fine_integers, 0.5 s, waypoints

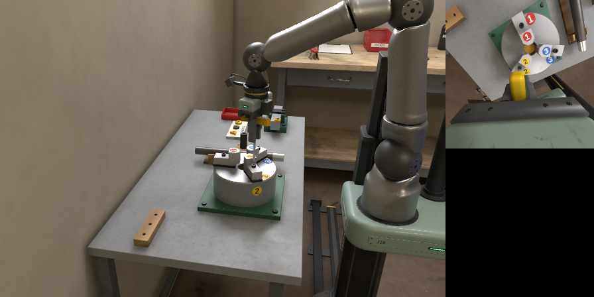R 32 -387 234, -1 0 -100, -93 38 1, 17. Base. Camera 1021 -273 677, -88 -18 -44, -20 98 0
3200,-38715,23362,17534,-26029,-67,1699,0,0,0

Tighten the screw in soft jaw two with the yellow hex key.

3145,-38653,21658,13034,-28491,-23,9,-14,0,0
